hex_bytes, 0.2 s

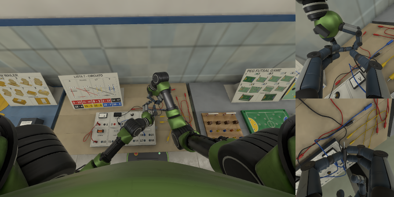R 63 763 370, 22 92 -33, 86 -34 -38, 6, tips 0 -12 128, 12 12 131, -12 11 130. L 28 706 324, 24 30 92, 72 58 -38, 23, tips 0 21 146, 12 -20 147, -12 -19 147. Base. Head 0 62. Camera 905, 0 88 47, 100 0 0

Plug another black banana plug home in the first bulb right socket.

7FB8098077F67E77FEFFF8008008008008008008008008007598968717EF7B17DBD05800800800800800800800800800800800800800800
